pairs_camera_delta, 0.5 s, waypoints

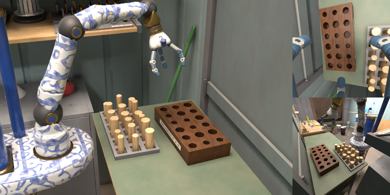R 91 -126 1553, 34 91 24, -89 22 41, 114, tips 0 -66 147, 56 32 147, -56 32 147. Base. Camera 989, 0 -88 -48

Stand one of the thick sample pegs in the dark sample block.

position x=-61 y=+93 z=+36 rotation rx=+14.0 ry=-7.6 rz=+5.9 grip=-35 thumb thumb_x=+0 thumb_y=+13 thumb_z=+0 index index_x=-18 index_y=-11 index_z=+0 middle middle_x=+18 middle_y=-11 middle_z=+0
